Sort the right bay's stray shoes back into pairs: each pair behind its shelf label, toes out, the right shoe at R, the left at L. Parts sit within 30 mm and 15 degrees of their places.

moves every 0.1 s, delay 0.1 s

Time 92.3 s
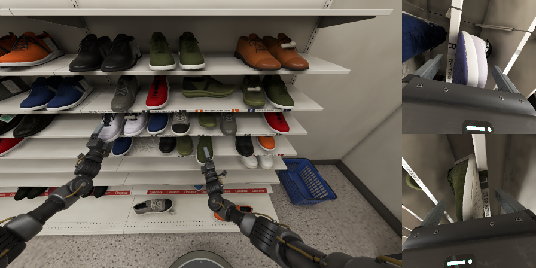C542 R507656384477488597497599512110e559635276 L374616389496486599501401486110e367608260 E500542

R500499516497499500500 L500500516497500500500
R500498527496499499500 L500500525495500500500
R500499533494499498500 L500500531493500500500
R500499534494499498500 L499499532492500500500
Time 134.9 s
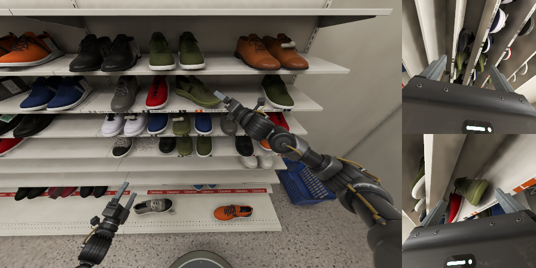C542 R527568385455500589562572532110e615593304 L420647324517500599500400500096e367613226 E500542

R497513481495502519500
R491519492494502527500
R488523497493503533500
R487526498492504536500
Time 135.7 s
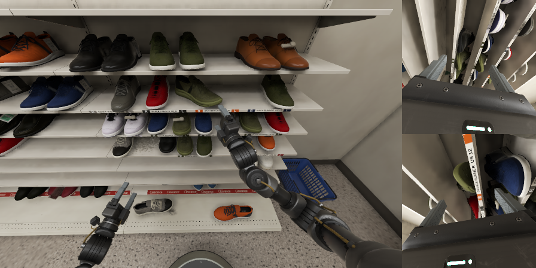C542 R520584377468487594490599511110e595624287 L420647324517500599500400500096e367613226 E500542

R488527498492504535500e454525477
R488526498491504535500e455520477
R488527498491504535500e456516478
R487527497491504535500
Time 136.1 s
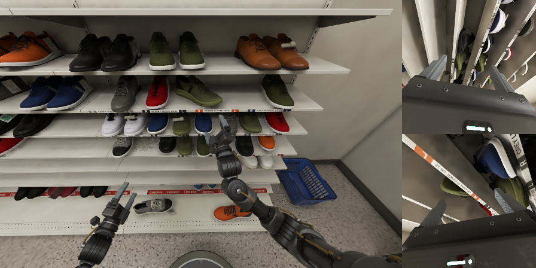C542 R515595376480485597443582501110e577634278 L420647324517500599500400500096e367613226 E500542

R488527497491504535500
R488527498491504535500
R488527498492503535500
R488527498492503534500e467501484
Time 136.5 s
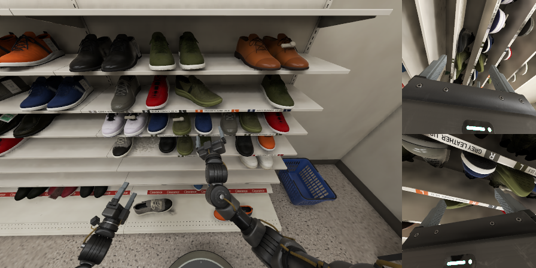C542 R509608375493492599408538496110e556638266 L420647324517500599500400500096e367613226 E500542

R488525497492503531500e479499494
R491520498493503525500e490497503
R494514499495502517500e497498506
Re500498504
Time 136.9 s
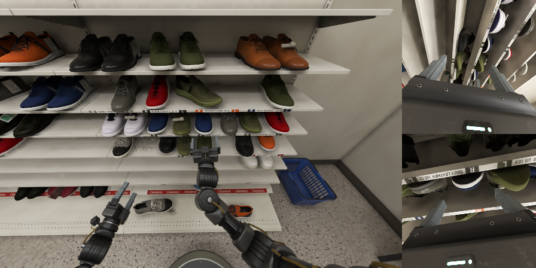C542 R506616374498499600400504498110e550638265 L420647324517500599500400500096e367613226 E500542

R499502500499500502500
hold
hold
L501499501
R501500502 L503495507499500494500
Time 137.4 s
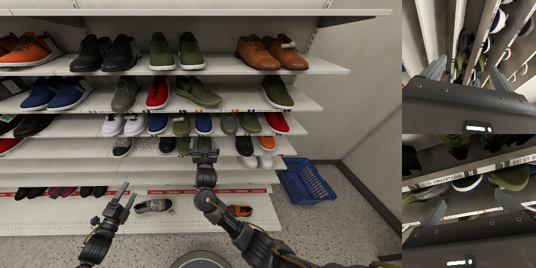C542 R505617374498500600400500498110e550638266 L420647324517500599500400500096e367613226 E500542

R501500505 L506490516499499486503
R501500508 L509484526498498477500
R501500510 L511479535497498471505
R501500513 L512477539497498467500
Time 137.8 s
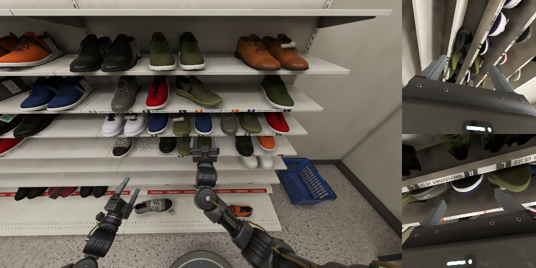C542 R505617376498500600400500498110e550637268 L422644330515498599482402501097e369616229 E500542

R500500515 L512476540497497466500e514514526
R500500516 L513476540496497465500
R501500516 L513476540496498466505
R500500515500499500500 L513476539497497466500
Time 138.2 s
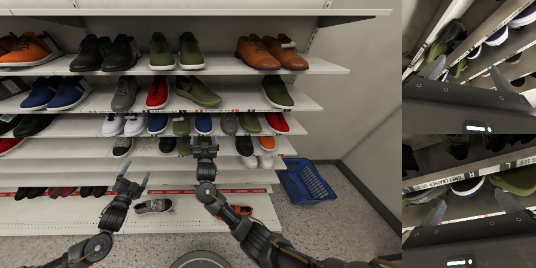C542 R506617382498500600400500498110e550635272 L427634346510496599438422504101e375621239 E500542

R500499514 L513477539497497466500
R500500513 L514477540496498465500
R500500513 L513477540496498466504
R500499513 L512478538497498468500
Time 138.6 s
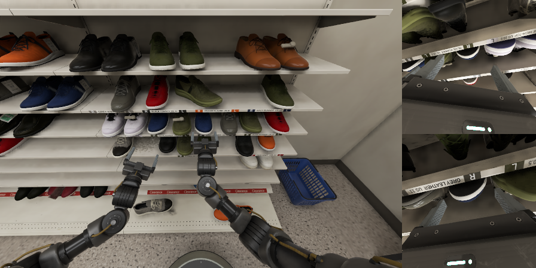C542 R506617388497500600400500497110e549633276 L433624363505497600408460503106e384627251 E500542

R500500512 L510482537497498473500e521502533
R500500512 L507488541498498482500e516497535
R500500512 L503495545499499492500
R500500511 L501499543
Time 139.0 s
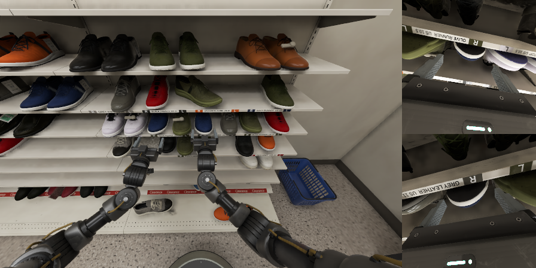C542 R505617393497500600400500497110e549631279 L437617379501500600400498501110e393628265 E500542

R500500509 L500500537
R500499506 L501500530
R500500505500500500460 L501500523500500500460
R500500503500500500460 L500500513500500500460
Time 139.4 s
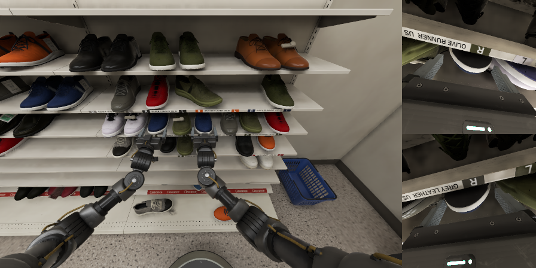C542 R505617397497500600400500497110e548630282 L437617395501500600400500501110e398625276 E500542

R500500501500500500460 L500500504500501500460
R500499499500500500460 L499500500500500501460
R499499499500500500490 L500500499500500501490
R500499499500500500490 L500500500500500500490
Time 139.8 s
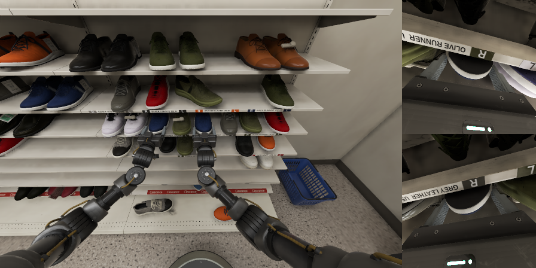C542 R505617398498500600400500498095e548629282 L437617399501500600400500501095e399625278 E500542

R500499499500500500490 L500500498500500500490
R500499493 L500500491
R500500484 L500500481
R501500475 L500500471
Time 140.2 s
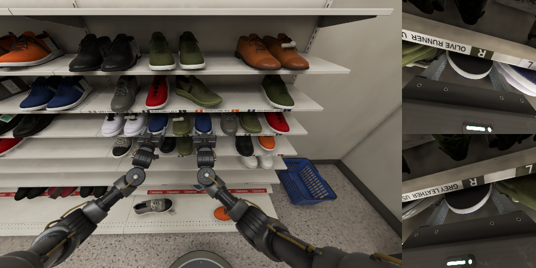C542 R505617396498500600400500498095e548630282 L437617396501499600400500501095e399625277 E500542

R501499471e508511483 L500500466e486504478
R501499475 L500500470e487503481
R500499483501500501515 L500500478500500501515e492502485
R500500492 L500500489e497502491
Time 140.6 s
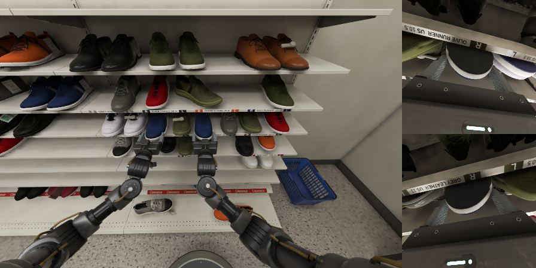C542 R506617385498500600400500498095e550634274 L437617384501500600400500501095e394627268 E500542

L500500496
R500500499
R500500499500500498500 L500500500500501501500
R500500497500500491500 L500500497500500508500
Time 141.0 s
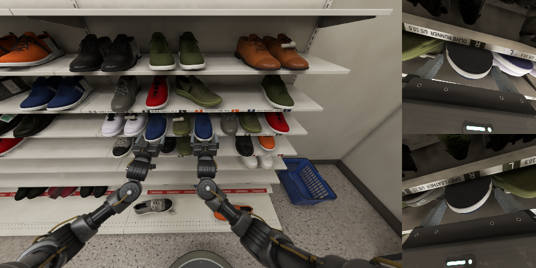C542 R506617384498500600400500498110e550635274 L437617383501500600400499501110e394628267 E500542

R501500494500500482500 L500499493500500518500
R501500491501500470500 L500499490501501530500
R500500490502500461500 L500499491502501539500
R500499494502501456500 L500500494504502544500
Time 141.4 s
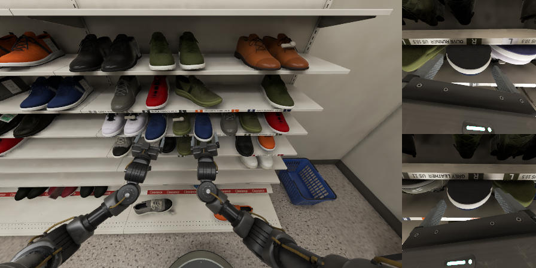C542 R506617381497499600408538498110e554635275 L437617379502499600408461502110e390626266 E500542

R500499499502501455500 L501500498505503545500e483487505
R500500501503501454500 L500500501506504546500
R500500501503501454500e512493516 L499500502506504545500
R500499502503501458500 L500500502505504542500
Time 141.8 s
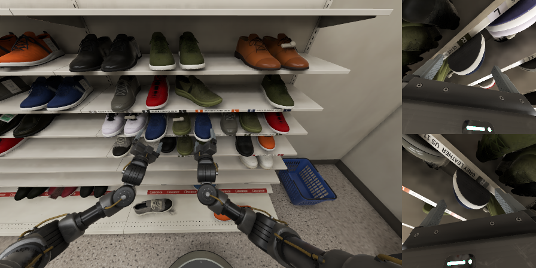C542 R506617381498497600443582501110e557633278 L437617379508495600443418501110e385622268 E500542

R500499505503501463485 L500499504505503537486
R500501513503502472500 L501500512505502528500
R500500521504502480475 L501500521505501520475
R499501524504501486500 L501501524505500513500
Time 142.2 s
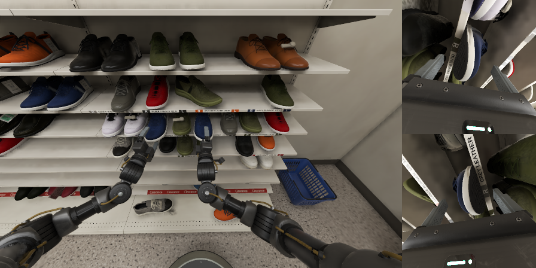C542 R506617386498493600490599507089e560629286 L437617384515493599491401495093e381616273 E500542

R499501521503500490460 L500501521504500509460
R499500512501500495460 L500500512502500505460
R500499504500500499460 L500499504501500501460
R500499500500500500460 L501500500500500500460
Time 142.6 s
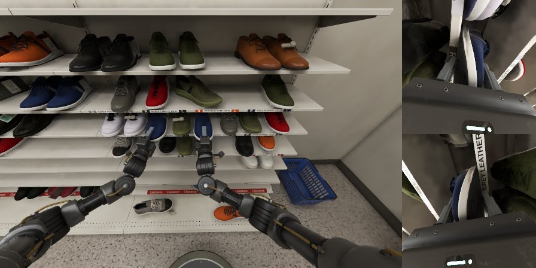C542 R505617391497490599500600510055e559627289 L437617389515491598500400491055e383616276 E500542

R500500499500500500490 L500499500500500500490
R500500499500500500490 L500499499500500500490
R500500499500500500490 L500499499500500499490
hold
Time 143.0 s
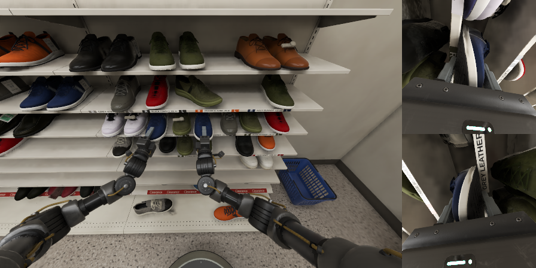C542 R505617391498490599500600510055e559627289 L437617389515491598499400491055e384616276 E500542

hold
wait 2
R501498488 L500498488
R501497475 L500496475
R501496458e511513482 L500496457e485501476
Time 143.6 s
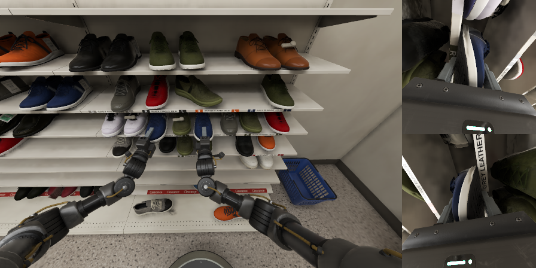C542 R506617388498490599500600510055e559627288 L437617386515491598499400491055e383616275 E500542

R501496446e511515476 L499496445e483501469
R501498440e506521462 L499498439e484504463
R501499438e498526446 L499499437e486504460
R501498438e494525437 L500498437e489504460
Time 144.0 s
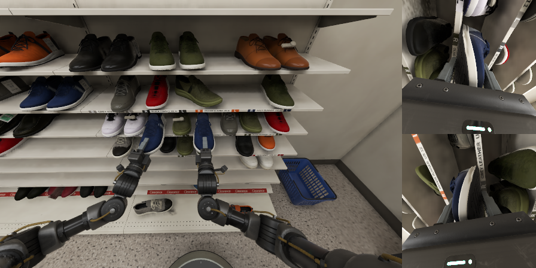C542 R506616367497491600500600509055e563634278 L437616364515492599499400492055e376617262 E500542

R502497438e494520435 L500498438e491503459
R502496437e495516435 L500497437e492502457
R502496438e496511435 L500496437e493500457
R501496443 L500496440e494498458
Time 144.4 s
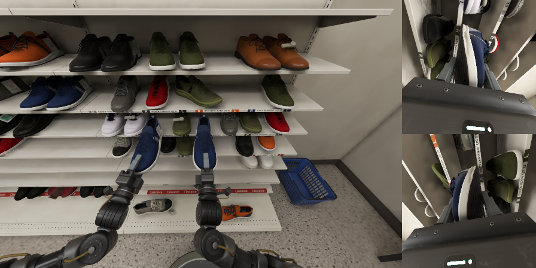C542 R507616338497491600500600509055e560644245 L437616336515492599499400492055e371618241 E500542

R502496449 L501497444e496498459
R507496464 L507497458e504503469
R516497479 L516498473
R532497492 L533497488502499500500
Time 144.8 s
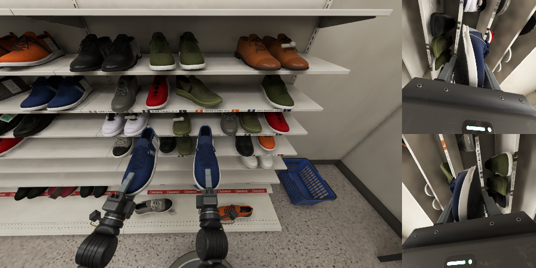C541 R509615323498491600500600509055e561645233 L438615319515492599499400492055e371618230 E500542

R546498498 L548498496
R557497500 L558496500
R561496501 L561497500e567537502
R562496501 L563497500501500500500e571532503
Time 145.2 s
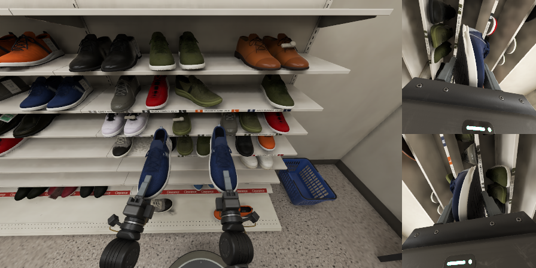C542 R531614322497492600500600508055e584643230 L461614317513491599499400491055e397635226 E500542

R562496501 L563497500501499500500e572525503
R562496501e566475493 L563497501e571518502
R562496501e565470490 L563497501e568513502
R560497500 L561497500e563507502
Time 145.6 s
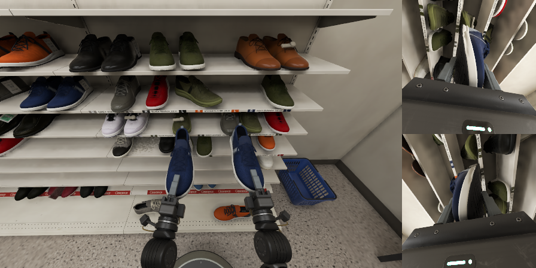C542 R554614323497492600500600508055e605636229 L483614317512491599499400491055e420643227 E500542

R556496500502501500500 L557497500502500500500e558502502
R544496500 L544497500e543499502
R530497500 L530498500501500500500e528498502
R514498500 L514499499e513499502
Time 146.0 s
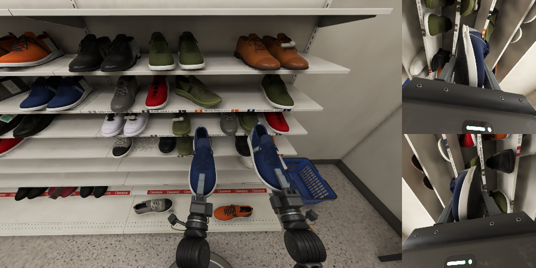C542 R574613323498491600500600509055e628621227 L504613318512491599500400491055e443644227 E500542

hold
hold
R499499500502500500500
R500499500 L500498500502500499500
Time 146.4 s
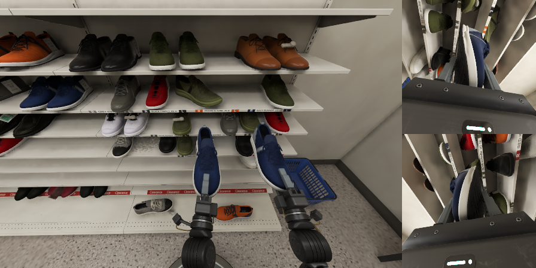C542 R577612323498491600500600509055e633618227 L507613317512491599499400491055e448644227 E500542

hold
L499499500502500500500
hold
hold
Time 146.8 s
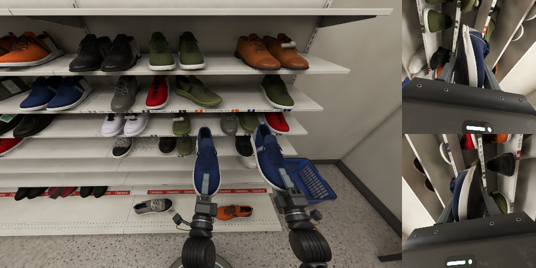C542 R577612323498490600500600510055e633618228 L507613318512490599499400490055e447644228 E500542

hold
R500498499 L500498499
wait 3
L498499511
L497499524502501500500
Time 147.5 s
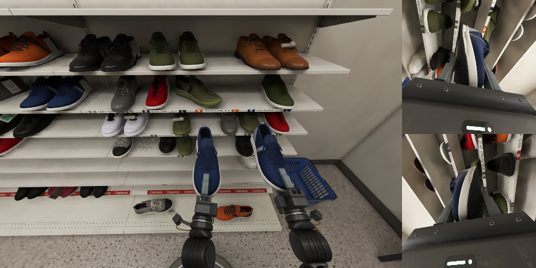C542 R577612323498490600500600510055e633618227 L507613318512490599499400490055e447644228 E500542

L497500536
R499499500 L497501542502501500500
L498501545
L498501544
